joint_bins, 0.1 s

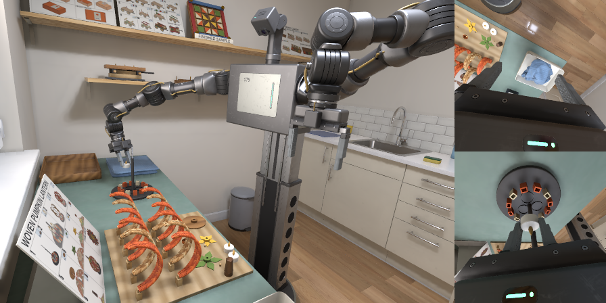R joints 74 55 -116 40 -66 45 -24, 445 -590 149, -9 41 -91, -98 -22 0, 34. L joints 139 57 -134 118 -78 21 143, 430 432 440, 0 0 -100, 0 100 0, 110. Torso joints 874. Base. Camera 1005 704 598, -69 -68 -25, -71 70 7

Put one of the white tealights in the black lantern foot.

124 127 131 128 131 126 130 0 128 129 128 127 128 128 127 255 128 128 128 128
